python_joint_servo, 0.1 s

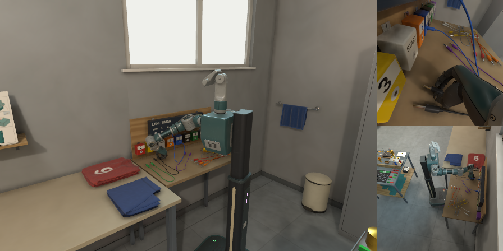R joints 80 -1 -116 48 -105 96 2, 629 -61 817, 36 -14 -92, -49 -87 -6, 15, tips 15 31 124, 23 61 125, 6 61 124, -10 41 66, -22 39 60. Torso joints 706. Base. Camera -601 1145 1556, 59 -76 -26, -79 -61 0
arm.servo_j([1.389, -0.016, -2.024, 0.846, -1.831, 1.667, 0.032])
arm.gripper.move(0.015)
arm.move_thumb(0.015, 0.031, 0.124)
arm.move_index(0.023, 0.061, 0.125)
arm.move_middle(0.006, 0.061, 0.124)
arm.move_ring(-0.010, 0.041, 0.066)
arm.move_little(-0.022, 0.039, 0.060)
torso.move(0.706)
base.move(0.000, 0.000, 0.000)

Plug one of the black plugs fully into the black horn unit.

arm.servo_j([1.393, 0.008, -2.007, 0.878, -1.796, 1.689, 0.006])
arm.gripper.move(0.000)
arm.move_thumb(0.016, 0.050, 0.118)
arm.move_index(0.022, 0.051, 0.122)
arm.move_middle(0.005, 0.054, 0.122)
arm.move_ring(-0.010, 0.041, 0.063)
arm.move_little(-0.021, 0.039, 0.057)
